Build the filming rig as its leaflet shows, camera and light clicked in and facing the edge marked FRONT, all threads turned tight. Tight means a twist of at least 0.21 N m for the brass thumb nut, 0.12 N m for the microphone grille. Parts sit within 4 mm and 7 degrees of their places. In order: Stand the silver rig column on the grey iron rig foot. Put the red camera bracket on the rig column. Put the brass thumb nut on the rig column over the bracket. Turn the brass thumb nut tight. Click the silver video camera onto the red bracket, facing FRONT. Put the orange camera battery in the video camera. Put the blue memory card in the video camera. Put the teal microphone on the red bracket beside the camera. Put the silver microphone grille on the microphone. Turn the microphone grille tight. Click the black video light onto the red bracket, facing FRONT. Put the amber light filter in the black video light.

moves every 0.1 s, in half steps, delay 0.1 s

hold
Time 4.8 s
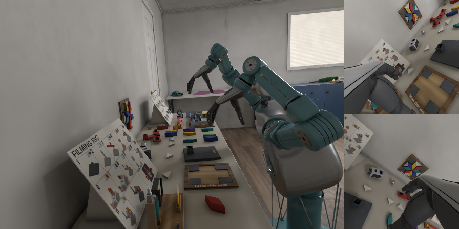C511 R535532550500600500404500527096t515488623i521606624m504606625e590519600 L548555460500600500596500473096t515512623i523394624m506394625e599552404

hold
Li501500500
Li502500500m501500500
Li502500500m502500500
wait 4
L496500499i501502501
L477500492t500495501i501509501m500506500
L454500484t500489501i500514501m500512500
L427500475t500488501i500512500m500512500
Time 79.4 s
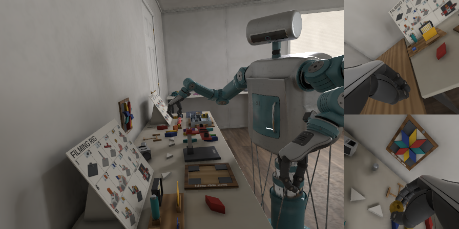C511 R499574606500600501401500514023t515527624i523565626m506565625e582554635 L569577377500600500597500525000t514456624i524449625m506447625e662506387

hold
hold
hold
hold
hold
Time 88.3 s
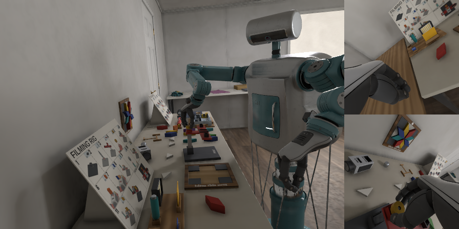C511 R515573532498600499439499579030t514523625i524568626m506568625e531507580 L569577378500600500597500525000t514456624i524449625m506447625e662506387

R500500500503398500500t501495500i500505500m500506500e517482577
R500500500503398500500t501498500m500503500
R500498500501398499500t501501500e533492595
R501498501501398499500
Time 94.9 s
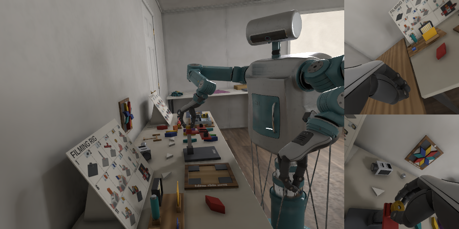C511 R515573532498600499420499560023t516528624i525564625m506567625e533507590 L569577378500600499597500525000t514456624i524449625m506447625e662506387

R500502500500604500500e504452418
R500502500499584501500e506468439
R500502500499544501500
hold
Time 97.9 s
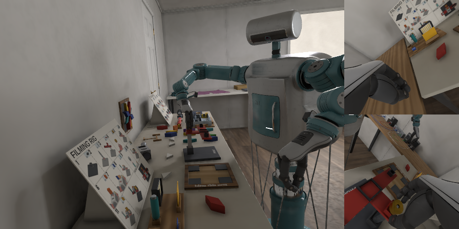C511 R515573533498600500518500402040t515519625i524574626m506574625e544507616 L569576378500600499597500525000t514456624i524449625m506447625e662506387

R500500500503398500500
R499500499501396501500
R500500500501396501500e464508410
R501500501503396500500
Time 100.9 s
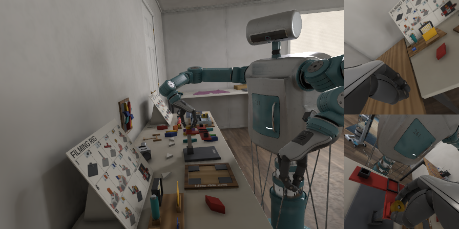C511 R515573532497600500584502446024t515527624i524565626m507567625e535512598 L569576378500600499597500525000t514456624i524449625m506447625e662505387

R500500500497602500500
R500500500496602499500t503525492i498486496m500488496e543474568
R500500500496592499500t503527490i497485495m500487495
R499500499497580500500i497485495
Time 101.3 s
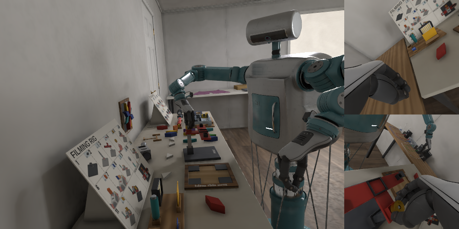C511 R515573533498600500524501403023t515528624i524565625m506566625e543508614 L569577378500600500597500525000t514456624i524449625m506447625e662506387

R499500499499572499500e520456514
R500500500499566499500e513464504
R500500500499562499500e507494507
R500502500499562499500t503526491e502526513
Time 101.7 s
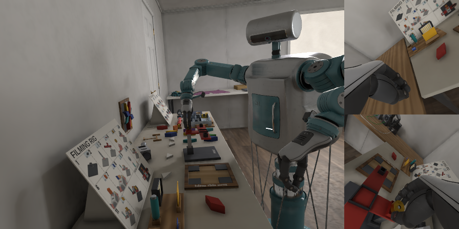C511 R515573532498600500470500404023t515528624i524565626m506567625e547500618 L569577378500600500597500525000t514456624i524449625m506447625e662506387

R500502500497572500500e495546509 Le500500500
R497500500499584501500t503523493i498487496m500489496e486544495
R496500502499592501500t504526491i498485495m500487495
R497500500497600500500t504527490
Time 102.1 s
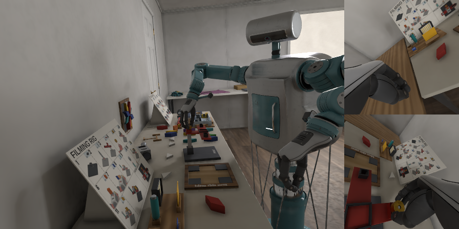C511 R516573532498600500427499432023t515528624i524565626m506567625e546507619 L569576378500600499597500525000t514456624i524449625m506447625e662506387

R499500499497604500500e453498425
R499500499497604500500
R499500499497604500500e458492399
R497500500499604499500e466490399
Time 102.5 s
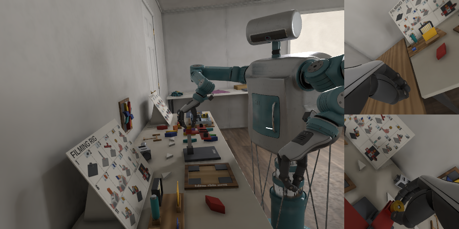C511 R515573532498600499400498499023t515528624i525565626m507567625e537509605 L569576378500600499597500525000t514456624i524449625m506447625e662505387

R499500501500604500500e476482400
R501502501500602500500e488462403
R500502500500602500500e497454414
R499500501499604499500e502462425
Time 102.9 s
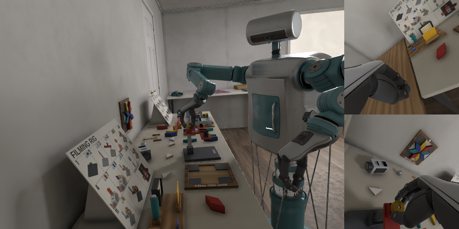C511 R515574532498600499427499568023t515528624i525565626m507567625e532504584 L569576378500600499597500525000t514456624i524449625m506447625e662506387

R499500501497582500500e504474449
R500500500499540501500
Rt504524491i497486495m499488495
Rt503519494i497489496m499490496
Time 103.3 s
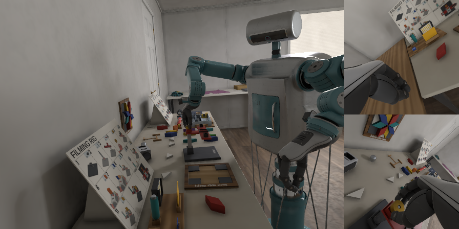C511 R515573532498600499474500597023t515528624i525565626m507567625e533498573 L569576378500600499597500525000t514456624i524449625m506447625e662505387

hold
Rt501510498i499494499m500495499
R500498500t500501500i501500500m501500500
Rt500499500i501501500m501501500
R500500500i500502500m500502500
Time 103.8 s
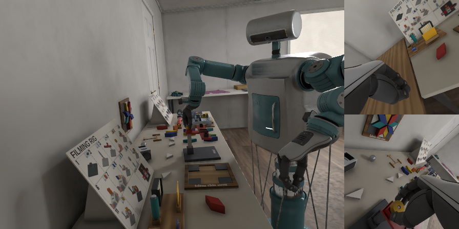C511 R515573532498600499474500597025t516526624i525565626m506567625e533499573 L569577378500600500597500525000t514456624i524449625m506447625e662505387

R500502500500478500500t500499500i500502500m500502500
R499502501501438499500t500498500i500503500m500503500
R499500501503408500500t500494500i500507500m500507500
R500500500501398501500t500494500i499506500m500505500e511476555
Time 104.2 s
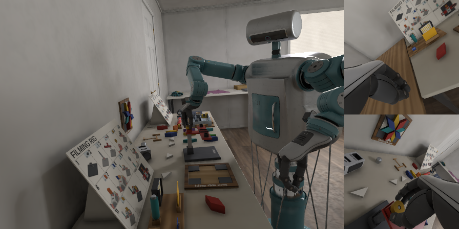C511 R515574532498600499455500589030t516524624i525568626m507570625e533498575 L569577377500600500597500525000t514456624i524449625m506447625e662505387

R501500499501398501500t499496500m500502500
R503500500503398500500t500499500
R501500501503398500500t500501500e523494591
R500500500500398500500e529514603
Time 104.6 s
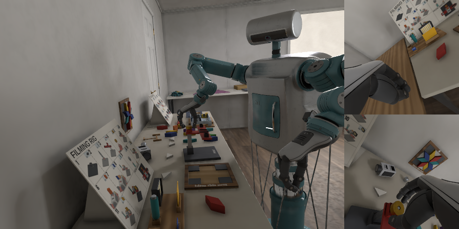C511 R515574532498600500406498534041t515519624i524574626m507574625e536494589 L569577378500600500597500525000t514456624i524449625m506447625e662505387

R500498500500398500500
R499500501503398500500e539540607
R499498501501402501500
R499500501501412499500
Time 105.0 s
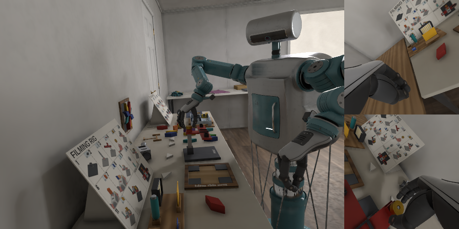C511 R515574532498600500409498460039t515520624i524574626m507574625e543498611 L569576378500600500597500525000t514456624i524449625m506447625e662506387

R500500500501418499500
R499500499500428500500e510480504
R496498499499436501500e503498503
R497498500501440501500e496524504
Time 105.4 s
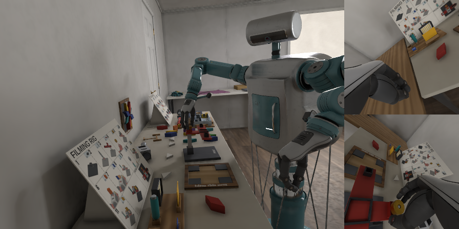C511 R516574532499600500448499415039t515520624i524574626m507574625e548498618 L569576378500600500597500525000t514456624i524449625m506447625e662506387

R499502501503438500500
R500502500501434501500
R501500499500430500500
R501500501500420500500
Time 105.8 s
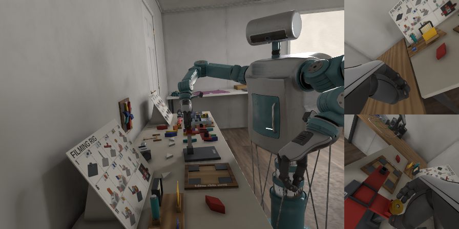C511 R515574532498600500491500400039t515520624i524574626m507574625e546504618 L569576378500600499597500525000t514456624i524449625m506447625e662506387

R500500500503406500500e463528449
R501500499503398500500
R500500497501398501500e460514423
R500502500501398501500
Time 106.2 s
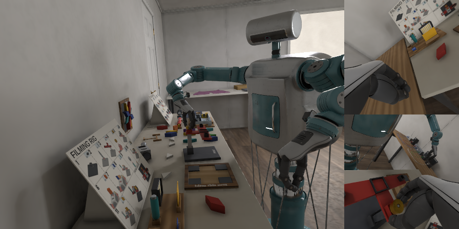C511 R515573532498600500554501416039t515520624i524574626m507574625e539511608 L569576378500600499597500525000t514456624i524449625m506447625e662505387

R500500500503396500500e468504409
R500500500503396500500
R500500500504398501500e482498414
R500502500503398503500
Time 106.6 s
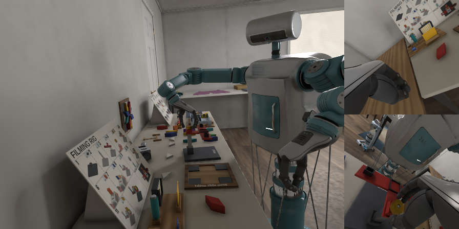C511 R515573532499600499597501476039t515520624i524574626m507574625e532513590 L569576378500600499597500525000t514456624i524449625m506447625e662506387

R499500501503398503500e494490434
R499500501504424501500
R499498501503464503500
hold
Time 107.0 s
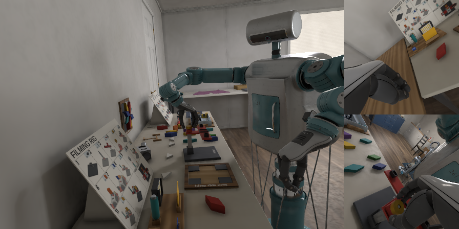C511 R515573532498600500590502543039t515520624i524574626m507574625e530512576 L569577377500600499597500525000t514456624i524449625m506447625e662506387

R499502501500500500500
R500502500
hold
hold
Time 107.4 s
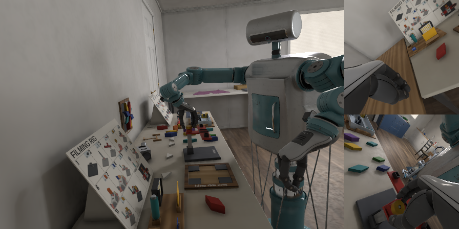C511 R515574532498600500589502546039t515520624i524574626m507574625e530512576 L569577378500600500597500525000t514456624i524449625m506447625e662506387

R500498500t500503500i500496500m500496500
R500496500t500505500i500494500m500495500
Rt500505500i500494500m500495500
Rt500505500i500494500m500495500
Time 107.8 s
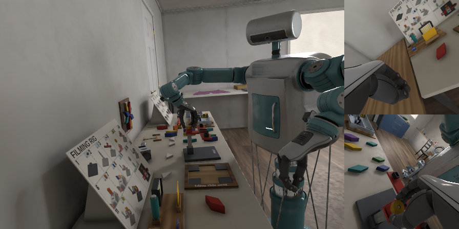C511 R515573532498600500589502546032t515523624i524569626m507570625e530512576 L569577378500600500597500525000t514456624i524449625m506447625e662506387

Rt500504500i500494500m500499500
Rt500504500i499493500
Rt500505499i499496499m499496499
Rt501516496i498492497m499490497
Rt502521493i498490496m499489496
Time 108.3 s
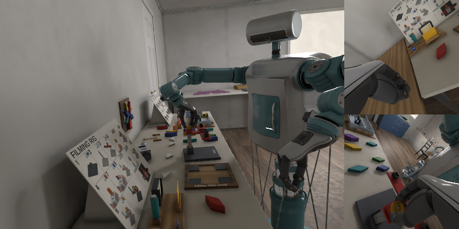C511 R515573532498600500589502546027t515525625i524565627m507569626e530512576 L569576378500600499597500525000t514456624i524449625m506447625e662506387

R500502500500506500500m500491497
R500502500499542501500t502521493i499488496m500489496
R500502500497580500500e503506547
R499502499497598500500t502523493i498487496m500488496
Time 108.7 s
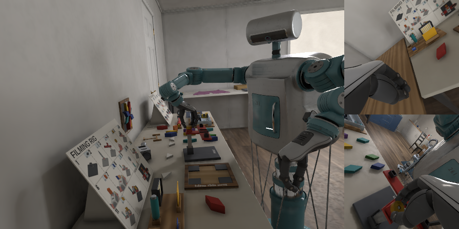C511 R515573532498600500596502527024t515527624i525564625m506567625e530512578 L569577377500600500597500525000t514456624i524449625m506447625e662506387

R499500499499602499500t502526491i497486496m499486495e512500572
R500500500497602500500t503528490i497485495m499485494
R499502501497602500500e526496591
R499502501497604500500
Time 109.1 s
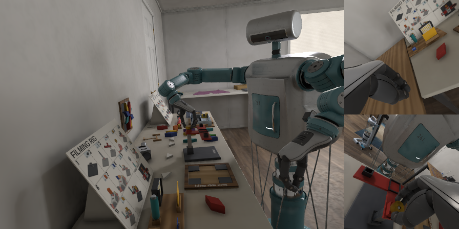C511 R515573532497600500589502454023t514527624i525564625m506566625e533513593 L569577378500600500597500525000t514456624i524449625m506447625e662505387

R500502500497604500500e539486587
R500500500497602500500
R499500501497600500500
R499502499497590500500e534472546
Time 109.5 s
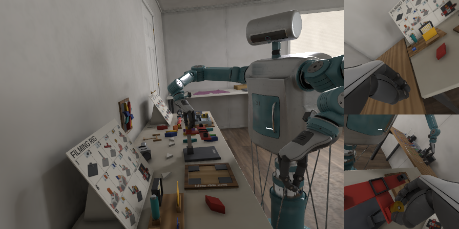C511 R515573533498600500532501405023t514527624i525563625m506566625e541510611 L569576378500600500597500525000t514456624i524449625m506447625e662506387

R499502499497580500500
R500502500499574499500t505529489
R500502500499568499500
R500502500499562499500e507496510
